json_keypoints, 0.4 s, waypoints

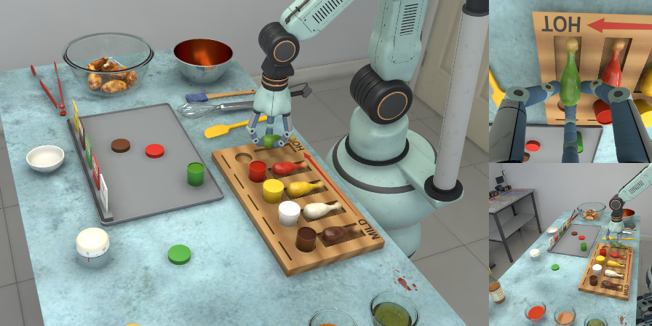R 250 -25 69, -1 0 -100, 48 88 0, 30, tips 0 -24 146, 20 12 146, -20 11 146. Base. Camera 822 978 871, -36 -71 -61, -91 41 7
{"arm": {"points": [251.1, -25.2, 188.6, 238.1, -46.8, 68.6, 262.2, -2.6, 68.6], "thumb": [0.0, -23.8, 145.6], "index": [19.5, 11.6, 146.0], "middle": [-20.1, 11.3, 145.9]}, "base": [0.0, 0.0, 0.000]}

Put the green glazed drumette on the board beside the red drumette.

{"arm": {"points": [250.3, -26.1, 180.8, 240.5, -41.8, 60.9, 257.5, -10.7, 60.7], "thumb": [0.0, -15.9, 142.7], "index": [6.8, 4.4, 140.1], "middle": [-8.1, 4.5, 139.9]}, "base": [-0.1, 0.0, 0.000]}
